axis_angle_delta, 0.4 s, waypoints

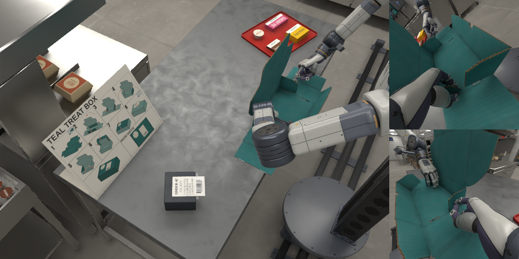R 365 -209 872, -27 56 -78, 81 57 12, 0, tips 33 78 95, 28 110 121, 5 40 64, -10 37 59, -22 37 54. L 408 111 862, 0 10 -100, -2 99 10, 22, tips 15 -44 122, 21 -57 121, 4 -105 124, -12 -102 122, -28 -82 109. Base. Camera 229 964 2010, 31 -50 -81, -85 -53 0

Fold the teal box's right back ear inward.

right position: 1.6 6.3 -0.1; rotation: -0.54 -0.41 -0.73 6.4; thumb: 0.0 0.0 0.0; index: 0.2 -0.1 0.0; middle: 0.0 0.0 0.0; ring: 0.0 0.0 0.0; little: 0.0 0.0 0.0
left position: 0.0 0.2 -0.7; rotation: 0.97 0.25 0.02 1.7; gripper: 0.7; thumb: 0.1 -1.0 -0.4; index: 0.0 0.7 -0.3; middle: -0.1 -0.5 0.1; ring: 0.0 0.0 0.0; little: 0.0 0.0 0.0
